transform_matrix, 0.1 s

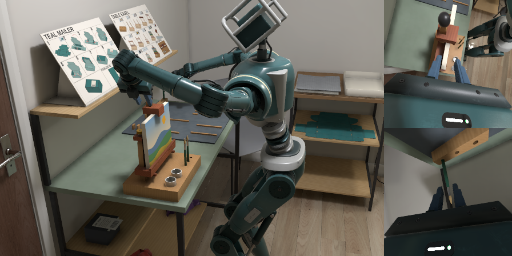R 649 -546 132, 76 -31 -57, 38 93 1, 24. L 380 358 366, 1 -58 -82, -100 0 -1, 32. Base. Camera -198 1585 835, 29 -87 -39, -95 -30 -3
right matrix: -0.526 0.379 0.761 0.649 0.222 0.925 -0.308 -0.546 -0.821 0.007 -0.571 0.132; gripper: 0.024
left matrix: -0.009 -1.000 0.007 0.380 -0.816 0.003 -0.579 0.358 0.579 -0.011 -0.816 0.366; gripper: 0.032
base: 0.000 0.000 0.000

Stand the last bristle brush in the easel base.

right matrix: -0.526 0.379 0.761 0.664 0.222 0.925 -0.308 -0.553 -0.821 0.007 -0.571 0.121
left matrix: -0.008 -1.000 0.007 0.381 -0.816 0.003 -0.579 0.358 0.579 -0.010 -0.815 0.366
